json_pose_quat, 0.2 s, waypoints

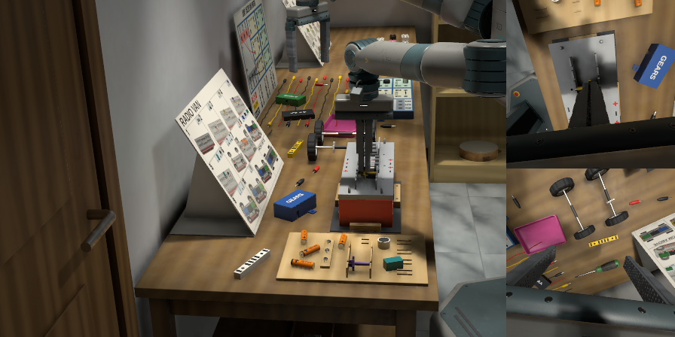R 573 -321 258, 0 0 -100, 82 58 0, 128. L 571 175 125, 0 0 -100, 94 -35 0, 3. Base. Camera 1076 1739 760, -14 -92 -36, -98 18 -6
{"right": {"position": [0.573, -0.321, 0.258], "rotation": [0.002, -0.460, -0.888, -0.001], "gripper": 0.128}, "left": {"position": [0.571, 0.175, 0.125], "rotation": [0.001, 0.822, 0.570, -0.001], "gripper": 0.003}, "base": [0.000, 0.000, 0.000]}

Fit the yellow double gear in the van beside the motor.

{"left": {"position": [0.572, 0.176, 0.123], "gripper": 0.018}}
